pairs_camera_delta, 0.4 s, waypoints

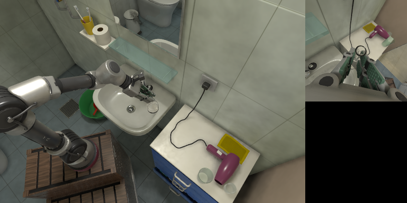R -16 -20 941, 68 43 59, -13 87 -48, 16. Camera 1112, -5 -49 -87

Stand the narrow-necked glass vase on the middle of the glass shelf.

position x=-57 y=-107 z=-19 rotation rx=-1.3 ry=-13.2 rz=-22.9 grip=-16
